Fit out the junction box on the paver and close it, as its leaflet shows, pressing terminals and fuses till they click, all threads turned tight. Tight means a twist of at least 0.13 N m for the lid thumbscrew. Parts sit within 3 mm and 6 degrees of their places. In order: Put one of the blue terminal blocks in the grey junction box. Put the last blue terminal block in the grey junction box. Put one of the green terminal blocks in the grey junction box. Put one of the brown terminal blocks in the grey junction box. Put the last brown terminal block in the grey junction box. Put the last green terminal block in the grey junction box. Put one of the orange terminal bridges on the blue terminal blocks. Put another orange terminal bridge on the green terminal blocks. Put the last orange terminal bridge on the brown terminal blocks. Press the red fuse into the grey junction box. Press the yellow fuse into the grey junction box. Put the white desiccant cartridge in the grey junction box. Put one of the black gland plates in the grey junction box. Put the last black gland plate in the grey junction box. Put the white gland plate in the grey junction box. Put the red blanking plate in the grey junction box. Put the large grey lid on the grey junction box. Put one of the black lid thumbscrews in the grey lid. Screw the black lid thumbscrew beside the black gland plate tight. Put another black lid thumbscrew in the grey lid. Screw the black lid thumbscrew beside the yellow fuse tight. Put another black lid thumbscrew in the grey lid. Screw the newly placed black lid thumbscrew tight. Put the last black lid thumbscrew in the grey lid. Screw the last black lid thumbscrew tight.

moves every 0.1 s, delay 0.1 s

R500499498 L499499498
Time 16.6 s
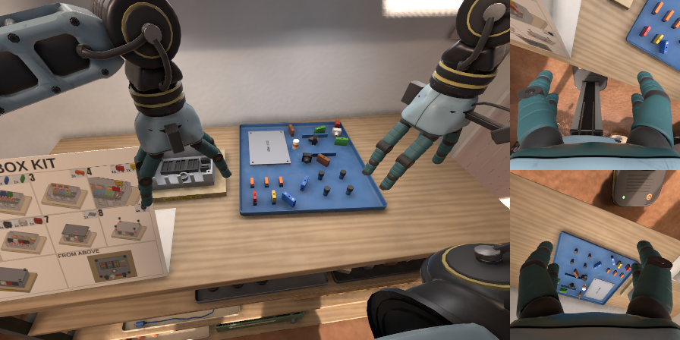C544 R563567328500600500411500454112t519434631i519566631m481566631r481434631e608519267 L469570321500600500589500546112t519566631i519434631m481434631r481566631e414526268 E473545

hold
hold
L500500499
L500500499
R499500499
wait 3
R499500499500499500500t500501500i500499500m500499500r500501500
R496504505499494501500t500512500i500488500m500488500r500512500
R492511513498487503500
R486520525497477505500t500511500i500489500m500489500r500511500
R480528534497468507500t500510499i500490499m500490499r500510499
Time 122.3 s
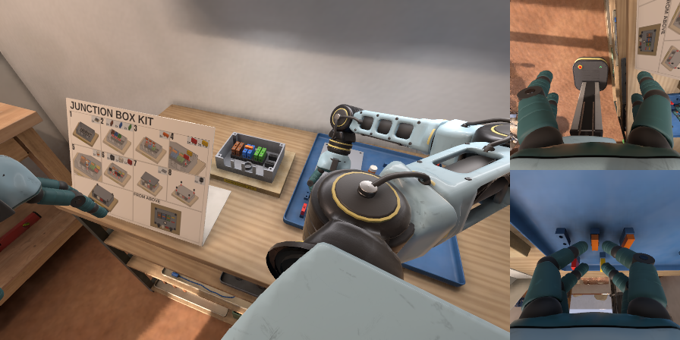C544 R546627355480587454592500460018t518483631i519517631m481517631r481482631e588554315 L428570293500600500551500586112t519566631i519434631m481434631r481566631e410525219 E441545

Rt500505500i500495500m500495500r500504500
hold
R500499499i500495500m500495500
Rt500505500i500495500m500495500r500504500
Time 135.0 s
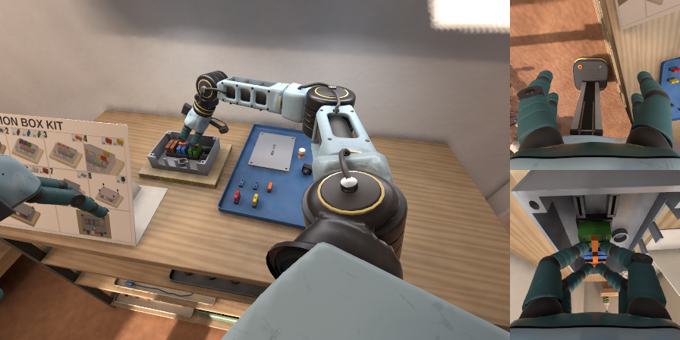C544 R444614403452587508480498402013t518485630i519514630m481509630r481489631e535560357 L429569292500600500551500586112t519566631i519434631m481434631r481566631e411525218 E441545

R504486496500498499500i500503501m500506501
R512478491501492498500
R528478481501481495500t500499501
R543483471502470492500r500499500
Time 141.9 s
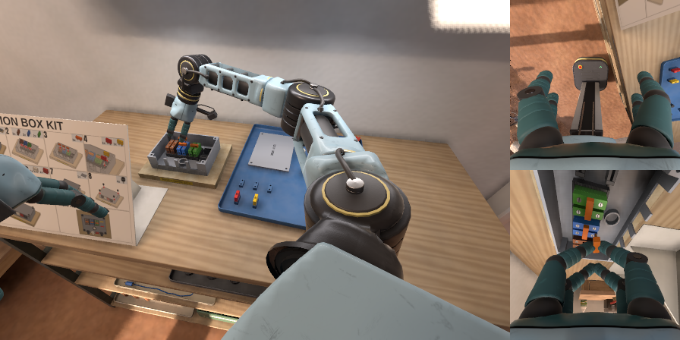C544 R434606402455589500499500400002t518493630i519511632m481504630r481495630e522560357 L429569292500600500551500586112t519566631i519434631m481434631r481566631e411525218 E441545

R480511509
R492509504
hold
hold
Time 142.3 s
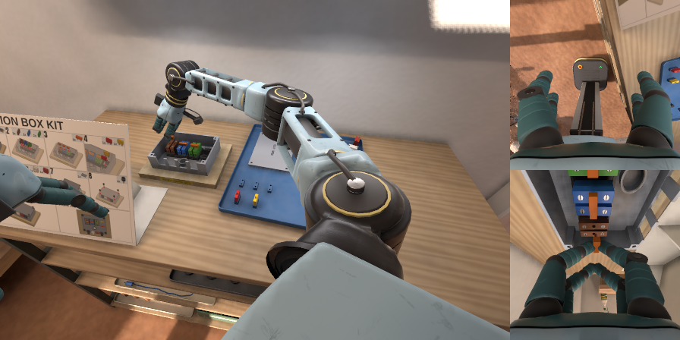C544 R425609407451587508482499402002t518493630i519511632m481504630r481495630e514561356 L429569292500600500551500586112t519566631i519434631m481434631r481566631e411525218 E441545

hold
hold
R500499499
R500501500498500500500
R500502501496499500500i501454458
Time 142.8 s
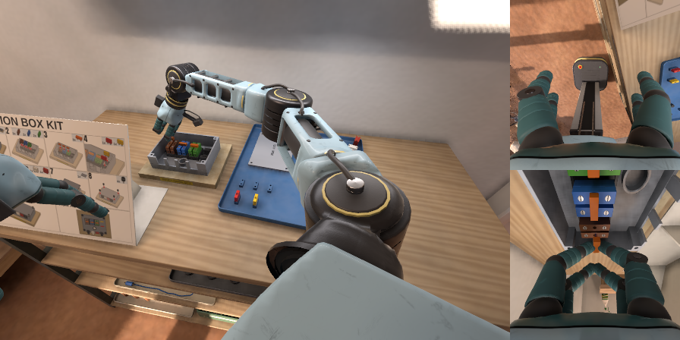C544 R425609407451587509482500402002t518493630i519511632m481504630r481495630e514562356 L429569292500600500551500586112t519566631i519434631m481434631r481566631e411525218 E441545

R500504501494499500500
R500505501493498500500
R500506500
R500506500497499501500
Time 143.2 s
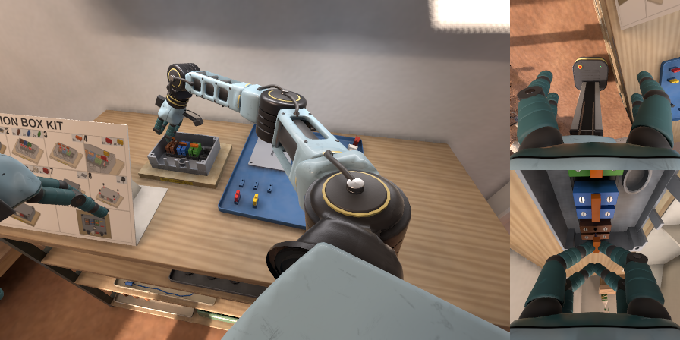C544 R424611407451587504483495402001t518493630i519511632m481504630r481495630e510562356 L429569292500600500551500586112t519566631i519434631m481434631r481566631e411525218 E441545

R501506499
R501506499
R501506498500500500500
R501506498
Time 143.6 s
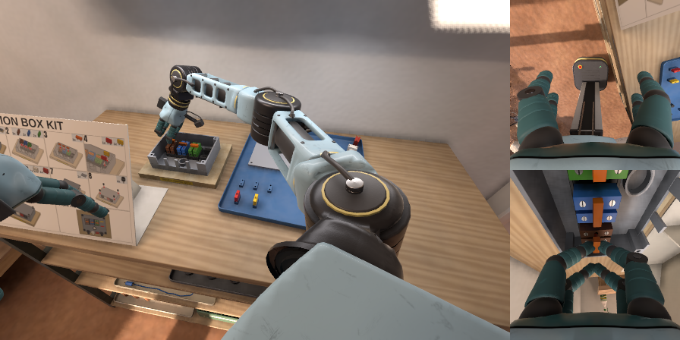C544 R424613408450587501484492402001t518493630i519511632m481504630r481495630e508563355 L429569292500600500551500586112t519566631i519434631m481434631r481566631e411525218 E441545

hold
R500503499
hold
Rt500529481i501453457
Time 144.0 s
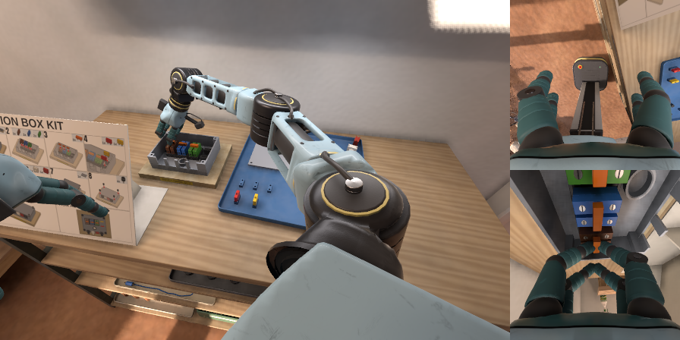C544 R424614408450587501484492402001t518493630i519511632m481504630r481495630e508563355 L429569293500600500551500586112t519566631i519434631m481434631r481566631e411525219 E441545

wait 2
R500501499
R500498499
R500497499
R500496499
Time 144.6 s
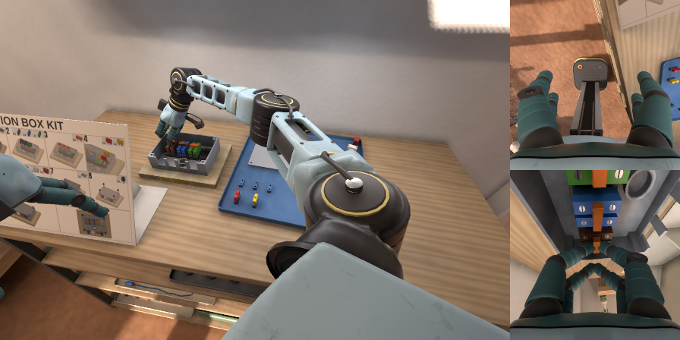C544 R424614408451587501484492402001t518493630i519511632m481504630r481495630e508563355 L429569293500600500551500586112t519566631i519434631m481434631r481566631e411525219 E441545

R501497498
R501498498
R501501498
R501503498
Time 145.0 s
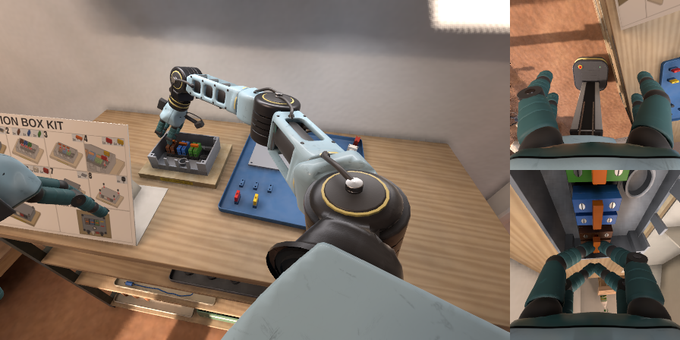C544 R424614408450587501484492402001t518493630i519511632m481504630r481495630e508563355 L429569293500600500551500586112t519566631i519434631m481434631r481566631e411525219 E441545

hold
hold
hold
R500499499
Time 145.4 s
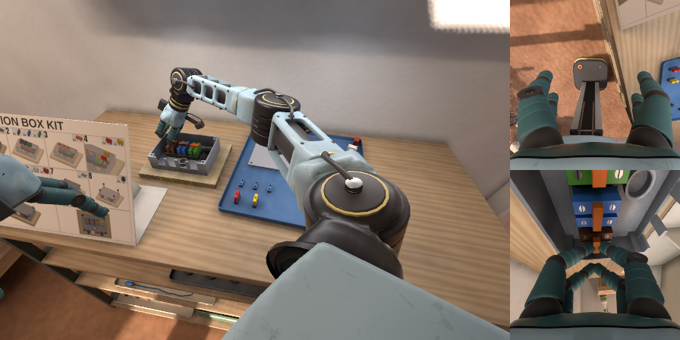C544 R424614408450587501484492402001t518493630i519511632m481504630r481495630e508563355 L429569293500600500551500586112t519566631i519434631m481434631r481566631e411525219 E441545

hold
hold
hold
Rt500526484i501456462m500464468r500537468
Rt500513494i500476487m500481489r500519489
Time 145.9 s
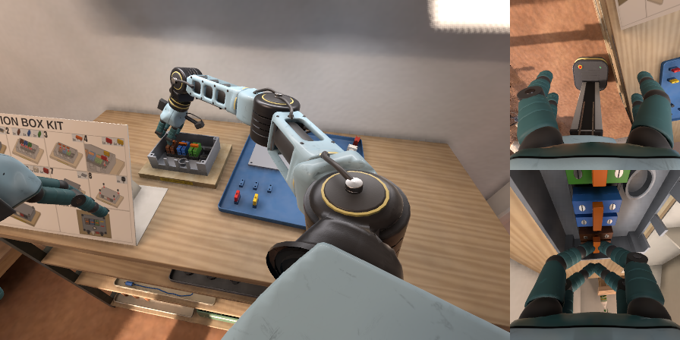C544 R424614408450587501484492402002t518493630i519511632m481504630r481495630e508563355 L429569293500600500551500586112t519566631i519434631m481434631r481566631e411525219 E441545

Rt500499500i500501500m500501500r500499500
Rt500497500i500503500m500504500r500496500
R501500498t500495500i500504500m500506500r500494500
Rt500492500i500505499m500509500r500492500
Rt500491501m500509501
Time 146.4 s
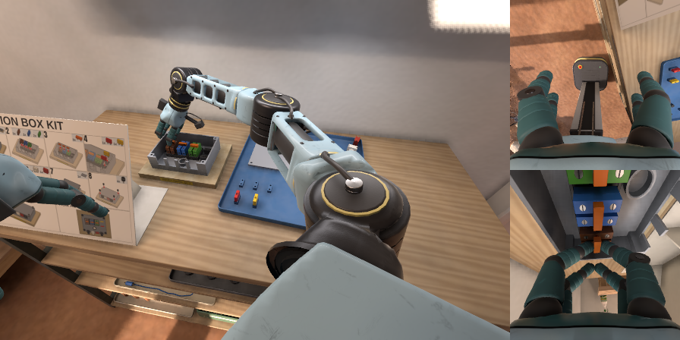C544 R424614408450587501484492402008t518491630i519515632m481507630r481491630e508563355 L429569293500600500551500586112t519566631i519434631m481434631r481566631e411525219 E441545

Rt500492501i500501499
Rt501491501i500500499m500505500r500496500
R501493497t501492501r500497500
R503485495500498499500t501493501m500502500
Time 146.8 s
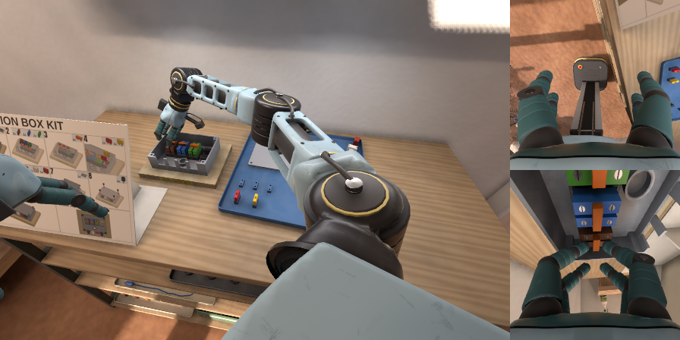C544 R424614408450587501484492402018t519483630i519517631m481516631r481484631e508563355 L429569293500600500551500586112t519566631i519434631m481434631r481566631e411525219 E441545

R514479484504490497500t500497501
R529478469509480493500t500503500
R544484454514470489500t499505500
R555491443515463487500
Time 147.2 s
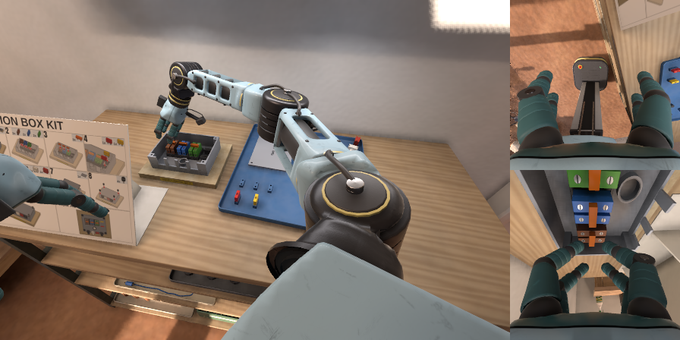C544 R429609403454589500495497400022t519479631i519517631m481518631r481482631e519561357 L429570292500600500551500586112t519566631i519434631m481434631r481566631e411525218 E441545

R560497438515458485500
R563501436513456485500t500501500
R565502436511455484500
R566502436510454484500
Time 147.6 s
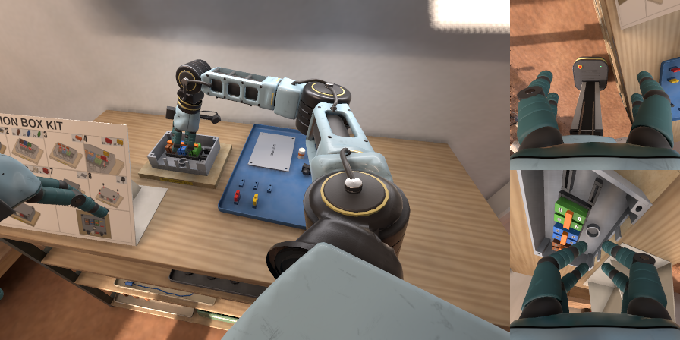C544 R444607388465594500531511406019t518482631i519517631m481518631r481482631e534558357 L429569292500600500551500586112t519566631i519434631m481434631r481566631e411525219 E441545

R567502436508453485500
R568503437506453485500
R566509440504454485500
R562517444502455486500
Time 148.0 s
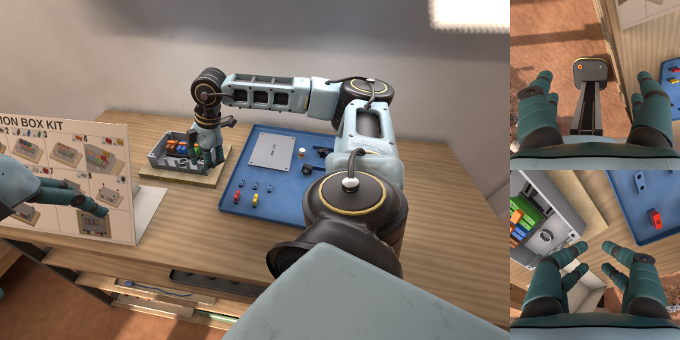C544 R467609367483598498576512437018t518483631i519517631m481518631r481482631e554553351 L429569293500600500551500586112t519566631i519434631m481434631r481566631e411525219 E441545

R550524455500461487500
R535527469499470490500
R520523482499481493500
R510517491
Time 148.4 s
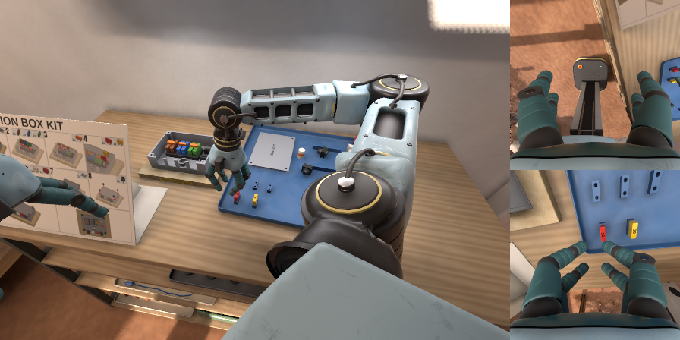C544 R481614355495600496595503468018t518483631i519517631m481518631r481482631e560551348 L428569293500600500551500586112t519566631i519434631m481434631r481566631e411525219 E441545

R504509496
hold
R501501498500499500500
hold
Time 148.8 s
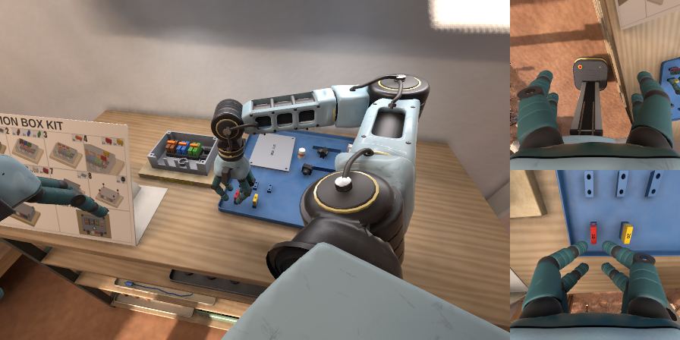C544 R484619353499600495597500477018t518483631i519517631m481518631r481482631e560551348 L428569293500600500551500586112t519566631i519434631m481434631r481566631e411525219 E441545

hold
hold
R499507500
R498514501
